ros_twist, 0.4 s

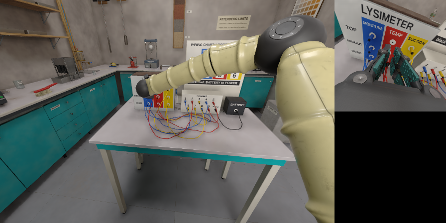R 918 173 1052, 94 1 -35, 2 -100 1, 12. Base. Camera 141 9 1318, 88 9 -47, 10 -99 0

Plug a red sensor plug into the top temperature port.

twist: {linear: {x: 0.069, y: -0.004, z: 0.005}, angular: {x: 0.00, y: 0.00, z: 0.00}}
gripper: {position: 0.006}
cmd_vel: {linear: {x: 0.000, y: 0.000}, angular: {z: 0.000}}
